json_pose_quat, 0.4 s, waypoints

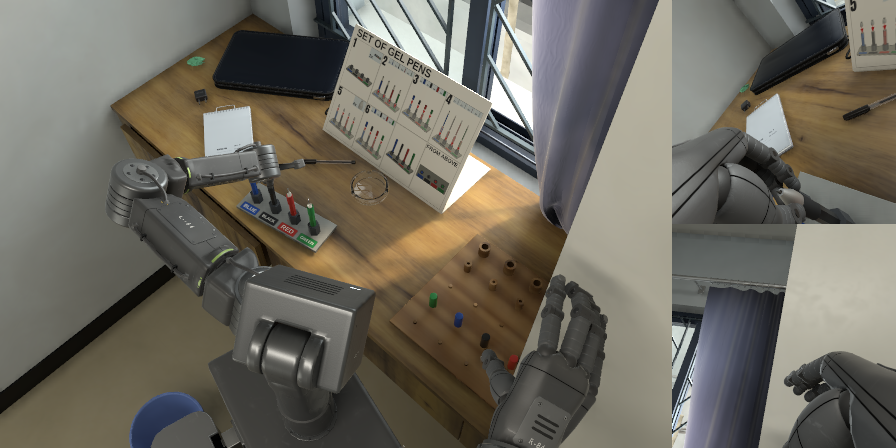R 236 -120 1640, 53 74 -42, 65 -3 76, 81, tips 13 -10 103, 18 89 104, 3 90 105, -11 90 102, -24 88 86. L 248 666 1007, 0 0 -100, -16 -99 0, 7, tips 13 -30 104, 20 -51 105, 5 -47 105, -8 -34 54, -18 -33 48. Base. Camera 5 -276 2165, 22 53 -82, 87 -49 -8
{"right": {"position": [0.236, -0.120, 1.640], "rotation": [0.014, 0.474, 0.697, 0.537], "gripper": 0.081, "thumb": [0.013, -0.010, 0.103], "index": [0.018, 0.089, 0.104], "middle": [0.003, 0.090, 0.105], "ring": [-0.011, 0.090, 0.102], "little": [-0.024, 0.088, 0.086]}, "left": {"position": [0.248, 0.666, 1.007], "rotation": [0.001, -0.997, 0.083, -0.001], "gripper": 0.007, "thumb": [0.013, -0.030, 0.104], "index": [0.020, -0.051, 0.105], "middle": [0.005, -0.047, 0.105], "ring": [-0.008, -0.034, 0.054], "little": [-0.018, -0.033, 0.048]}, "base": [0.000, 0.000, 0.000]}

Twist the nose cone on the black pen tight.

{"right": {"position": [0.234, -0.120, 1.640], "rotation": [0.013, 0.474, 0.697, 0.538]}, "left": {"position": [0.247, 0.665, 1.006], "rotation": [0.000, -0.922, 0.388, 0.000], "gripper": 0.000, "thumb": [0.013, -0.033, 0.103], "index": [0.020, -0.048, 0.105], "middle": [0.006, -0.046, 0.105], "ring": [-0.009, -0.035, 0.052], "little": [-0.017, -0.034, 0.047]}}
